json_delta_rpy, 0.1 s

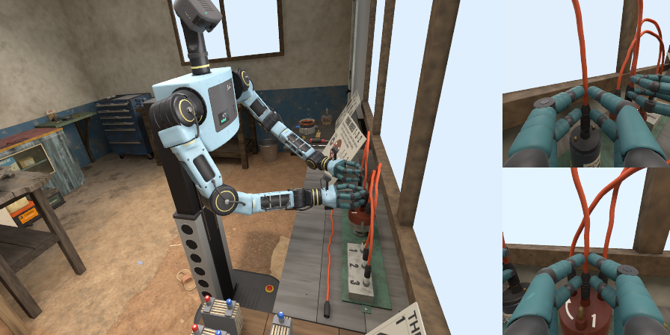R 557 1 179, 98 18 3, 18 -98 1, 3, tips 18 -9 132, 19 10 132, -19 12 131, -19 -13 131. L 557 149 182, 81 -58 3, -58 -81 -1, 3, tips 18 9 132, 19 -10 132, -19 -13 130, -19 12 130. Base. Camera 485 -823 708, -33 84 -44, 94 31 -11

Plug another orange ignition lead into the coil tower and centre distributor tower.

{"right": {"position": {"x": 0.7, "y": -0.4, "z": 0.5}, "grip": 0.00}, "left": {"position": {"x": 0.8, "y": 0.3, "z": 0.0}, "grip": 0.00}, "base": {"forward": -0.1, "left": -0.2, "turn_left": -0.1}}
